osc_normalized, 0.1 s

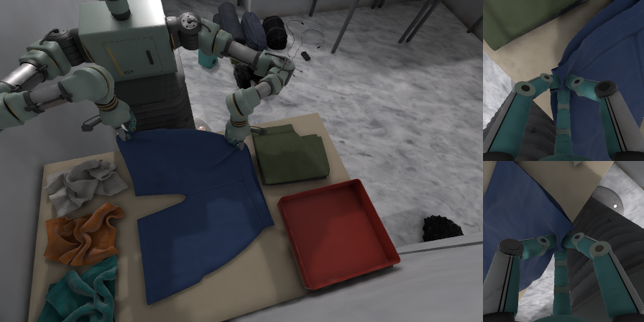R 344 -77 173, -1 0 -100, -100 0 1, 6, tips 0 -18 144, 9 0 146, -5 -2 146. L 432 304 83, 0 1 -100, 100 0 0, 5, tips 0 11 146, 9 -5 146, -9 -5 145. Base. Camera 886 153 897, -41 16 -90, 27 96 5

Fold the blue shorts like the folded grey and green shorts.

[0.001, -0.004, 0.072, 0.000, 0.000, 0.000, 0.64, 0.000, 0.000, 0.000, 0.000, 0.000, 0.000, 0.000, 0.000, 0.000, -0.032, 0.000, 0.048, 0.000, 0.000, 0.000, 0.63, 0.000, 0.000, 0.000, 0.000, 0.000, 0.000, 0.000, 0.000, 0.000, 0.000, 0.000, 0.000]
